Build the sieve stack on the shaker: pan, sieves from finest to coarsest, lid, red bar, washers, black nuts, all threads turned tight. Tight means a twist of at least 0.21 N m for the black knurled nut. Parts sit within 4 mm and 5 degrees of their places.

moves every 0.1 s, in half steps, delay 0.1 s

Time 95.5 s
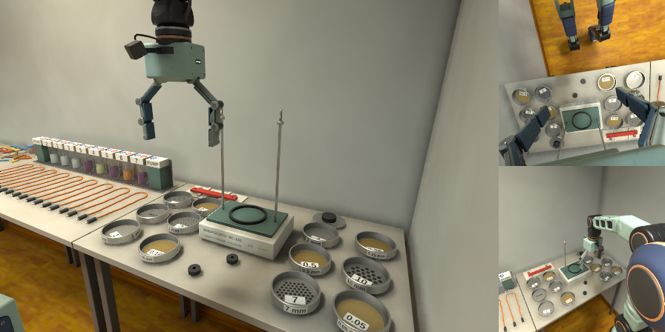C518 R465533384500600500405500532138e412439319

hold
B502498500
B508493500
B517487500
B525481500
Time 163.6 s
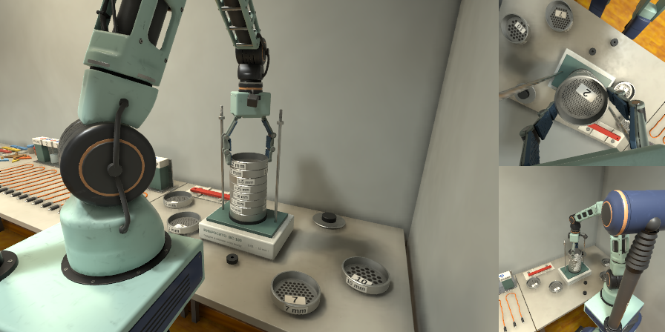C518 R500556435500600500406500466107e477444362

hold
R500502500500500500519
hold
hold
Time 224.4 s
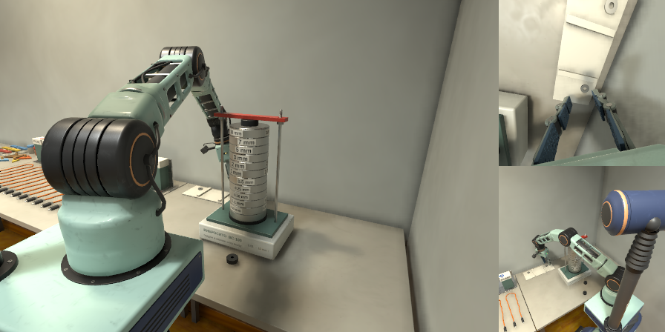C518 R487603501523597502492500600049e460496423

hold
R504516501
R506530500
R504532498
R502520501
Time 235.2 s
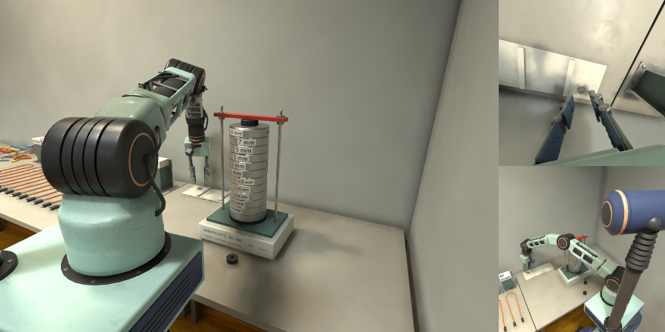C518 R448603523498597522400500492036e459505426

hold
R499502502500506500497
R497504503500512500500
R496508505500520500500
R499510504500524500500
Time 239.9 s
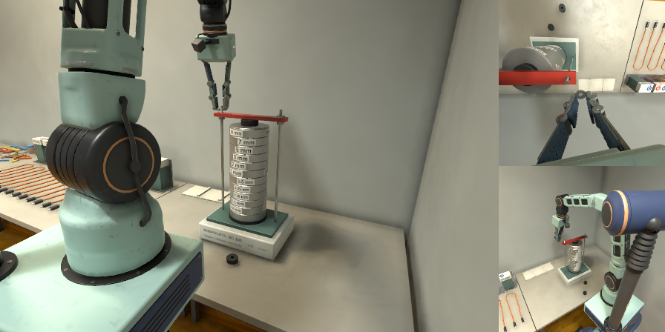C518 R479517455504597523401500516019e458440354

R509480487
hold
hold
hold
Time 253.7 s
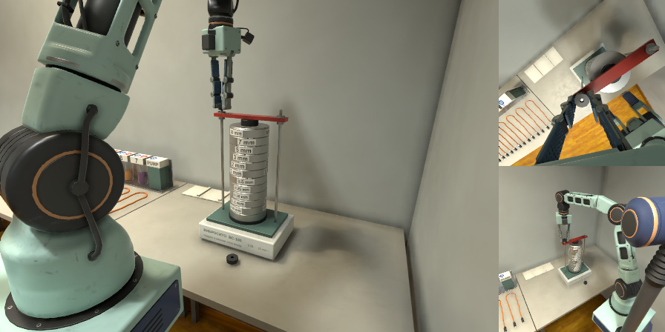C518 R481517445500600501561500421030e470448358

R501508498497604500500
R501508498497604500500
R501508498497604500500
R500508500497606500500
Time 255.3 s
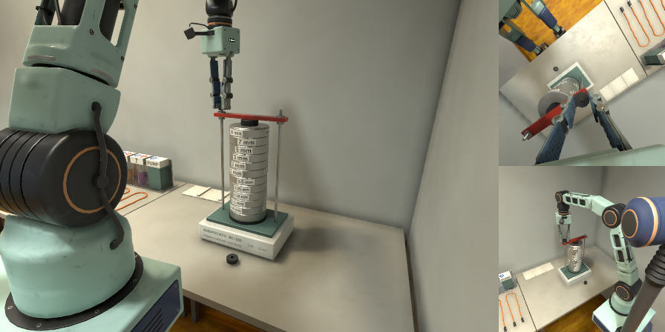C518 R480517444500600500439500579030e459447360

R499508502500606500500e496500502
R499508502500604500500
R499508502499604502500
R499508502500604500500
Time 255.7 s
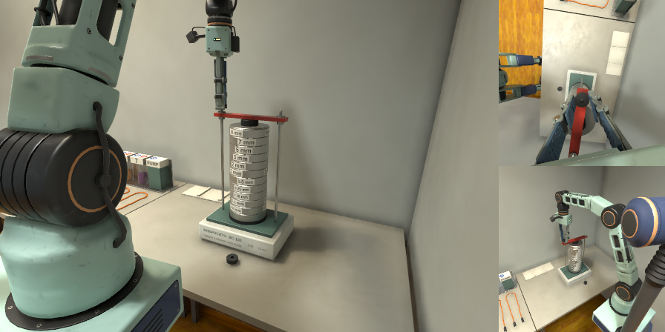C518 R480517444500600500513500599030e457447360

R499508502500604500500
R499508502500604500500
R499508502500604500500
R499506502500604500500
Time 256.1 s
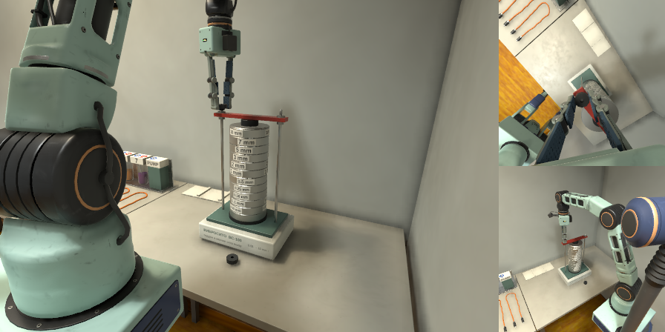C518 R481517444500600500580500560030e455447361

R499506502500600500500
R499506502500588500500
R499506502500568500500
R499506502500540500500
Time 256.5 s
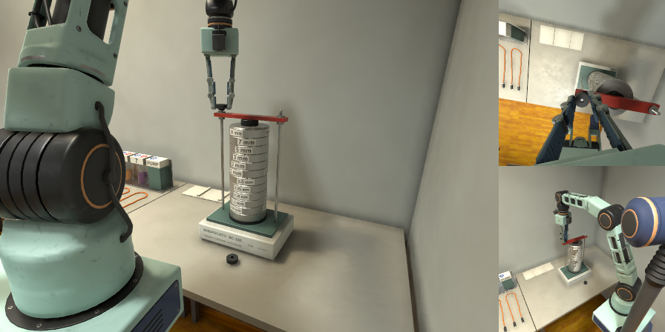C518 R481517445500600500600500496030e453447362

hold
hold
hold
R499506502499500502513
hold
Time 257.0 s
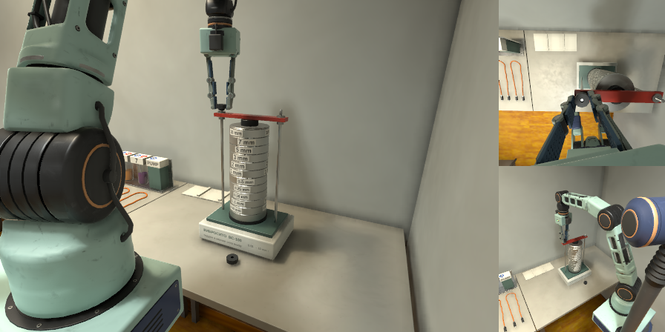C518 R481517445500600500599500484030e452447362

hold
hold
hold
hold
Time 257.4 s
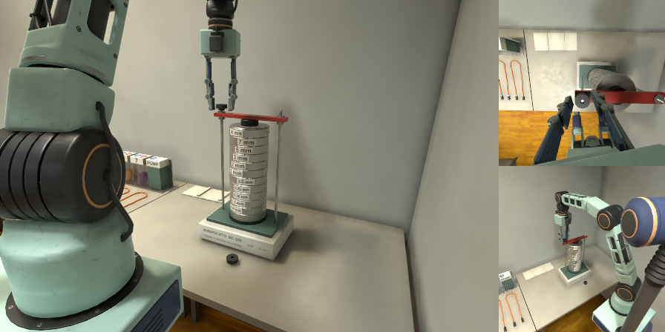C518 R481518445500600500599500484044e452447363

R500500500500478500500
R500498500500436500500
R500496497500406500500
R500496497500396500500
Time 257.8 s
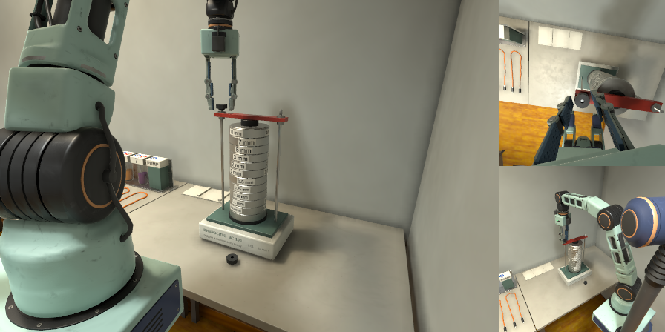C518 R481518445500600500600500506044e453447362

R501498498500396500500
R500500500502396501500
R500500500502396501500
R501500498500396500500
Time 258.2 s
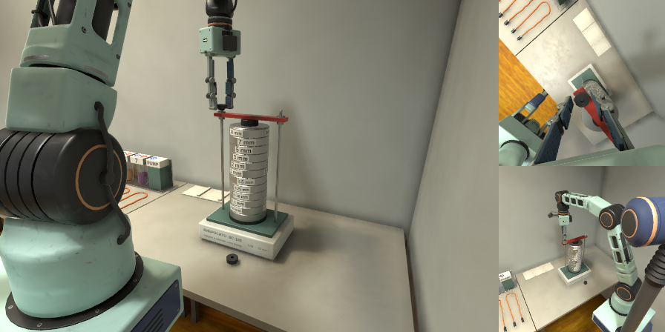C518 R481517444500600500566500576044e455447361

R500500500500398500500
R500500500500398500500
R500500500500398500500
R500500500500396500500
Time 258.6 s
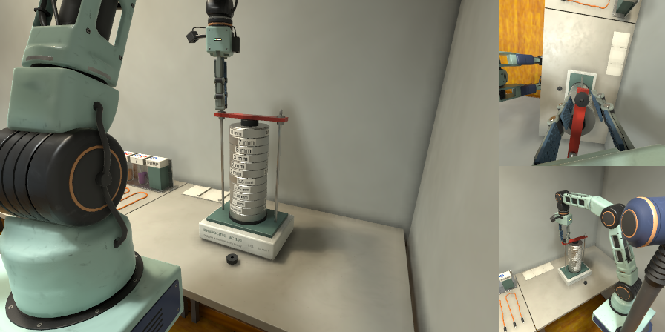C518 R481517444500600500493500600044e457447360

R500502500500396500500
R500502500500398500500
R500500500500398500500
R500500500500396500500
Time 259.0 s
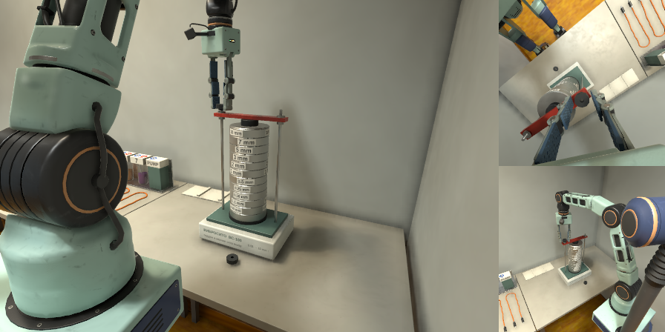C518 R481518444500600500424500565044e459447360

R501500498500396500500
R500500500499398502500
R500500500500396500500
R502500501500396500500
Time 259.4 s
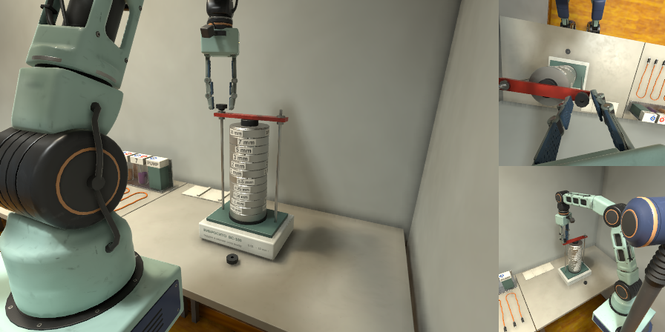C518 R481517444500600500400500491044e462447359

R500500500500398500500
R500502500500398500500
R501500498500396500500
R500500500502396501500e520502496
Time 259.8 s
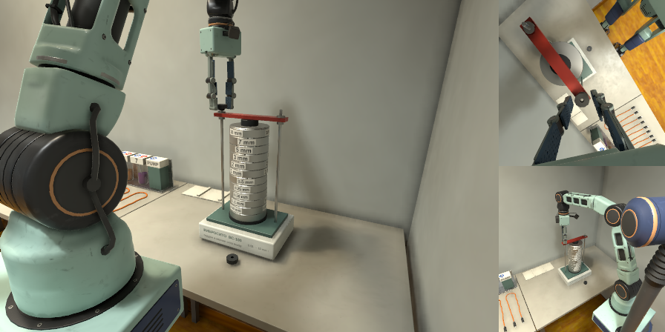C518 R481518444500600500436500423044e464447359

R500500500502410501500
R501500498500430500500
R500500500500454500500
R499500502500480500500
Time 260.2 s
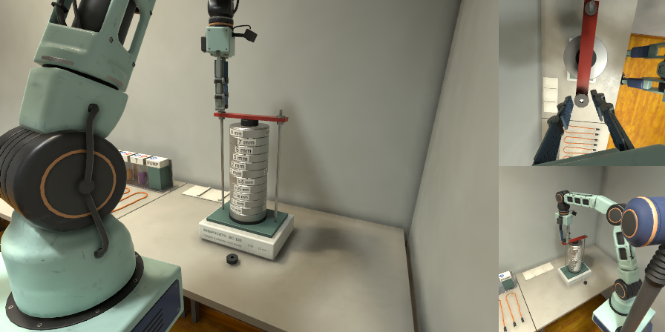C518 R481517444500600500499500400044e467448358

R500500500
hold
R500500500500500500476
hold
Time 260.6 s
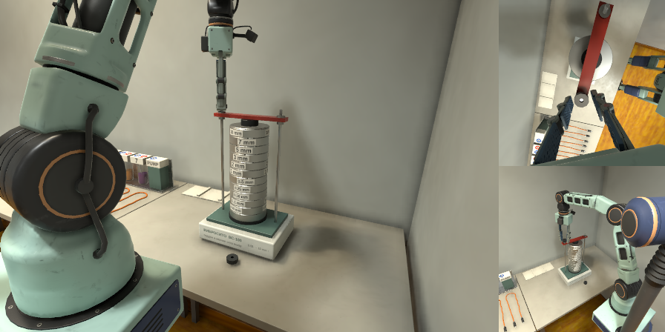C518 R481517444500600500508500400044e468448358

hold
hold
hold
hold
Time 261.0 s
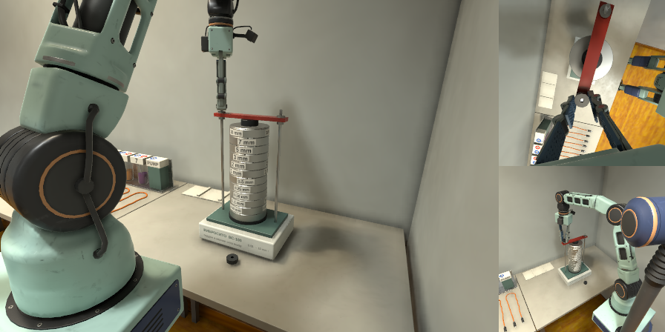C518 R481517444500600500508500400029e468448358

R500500500500524500500
R500500500500566500500
R500500500500594500500
R500500500498602499500
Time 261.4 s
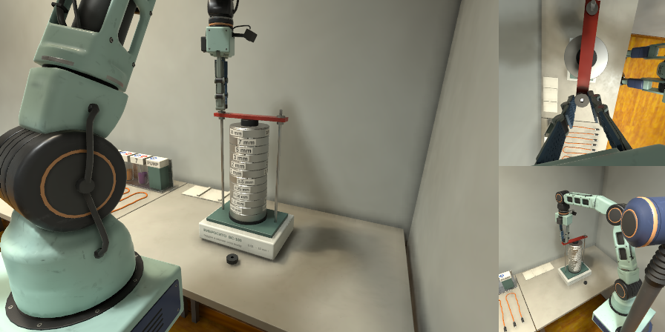C518 R481518444500600500485500401029e467448358

R500500500498602499500
R500500500500602500500
R500500500500604500500
R500500500500604500500
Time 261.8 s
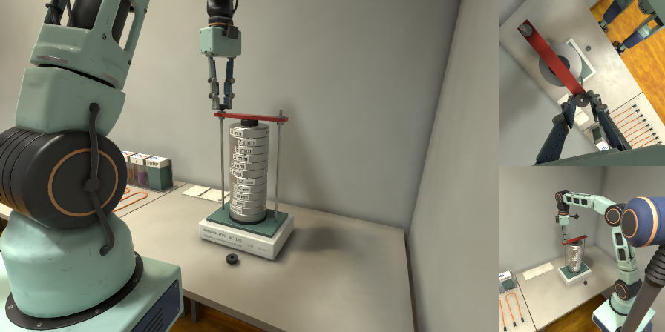C518 R481518444500600500420500440029e464447359

R500500500500602500500
R500500500500602500500
R500500500500602500500
R500500500500604500500
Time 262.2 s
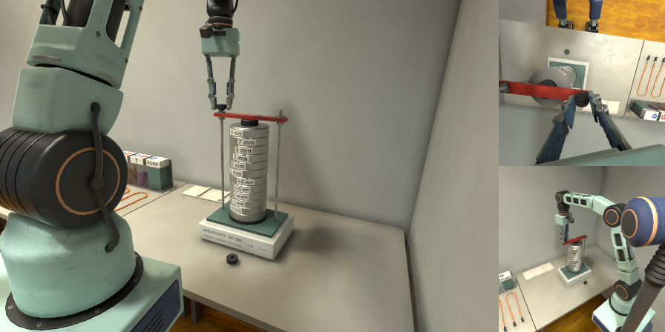C518 R481518444500600500401500514029e461447359

R500500500500604500500
R500500500500602500500
R500500500500602500500
R500500500500604500500
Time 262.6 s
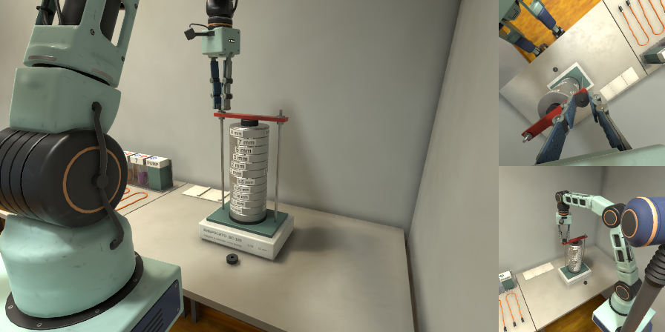C518 R481518444500600500440500580029e459447360

R500500500500604500500
R500500500499602502500
R500500500499602502500
R500500500498604499500
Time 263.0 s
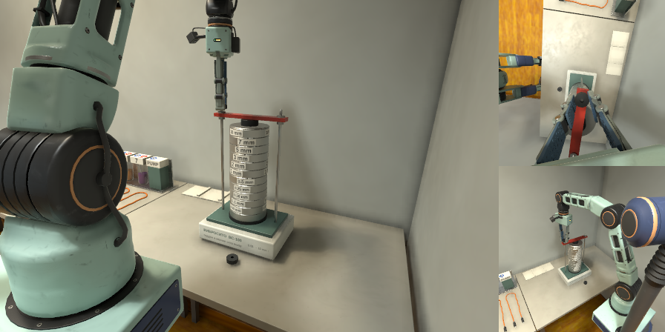C518 R481518444500600500514500599029e456447360

R500500500498602499500
R500500500500604500500
R500500500500602500500
R500500500500602500500
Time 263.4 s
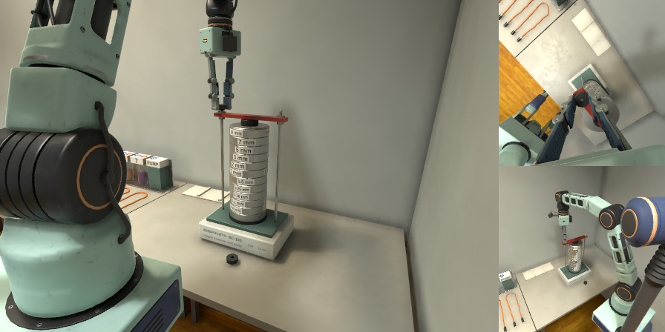C518 R481518444500600500580500559029e454447361

R498500499500594500500
R498500499500576500500e500500500
R498500499500552500500
R498500499500524500500
